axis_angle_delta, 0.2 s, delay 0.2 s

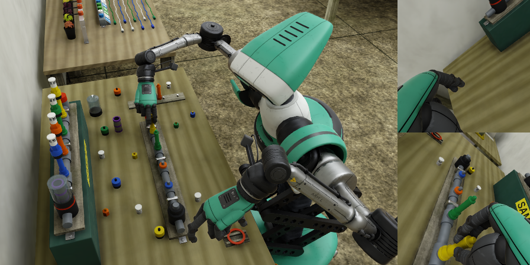R 496 -220 107, 5 8 -100, 17 98 9, 3, tips 15 38 124, 24 55 125, 5 57 124, -11 43 56, -22 42 51. L 442 400 273, 0 0 -100, -100 0 0, 96, tips 15 12 123, 24 -105 124, 6 -106 125, -10 -40 66, -21 -39 59. Base. Camera 611 865 1001, -19 -72 -67, -96 27 -1

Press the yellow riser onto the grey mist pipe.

right position: 0.0 -0.1 -2.0; rotation: -0.44 0.87 0.23 0.6; gripper: 0.0; thumb: 0.3 2.3 -1.0; index: -0.3 -1.2 -0.5; middle: 0.0 -1.1 -0.6; ring: 0.0 0.0 0.0; little: 0.1 -0.1 0.0
left position: 0.2 0.0 -0.1; rotation: 0.29 0.95 -0.05 0.1; thumb: 0.0 0.0 0.0; index: -0.1 0.0 0.0; middle: 0.0 0.0 0.0; ring: 0.0 0.0 0.0; little: 0.0 0.0 0.0
base: 0.0 0.0 0.0
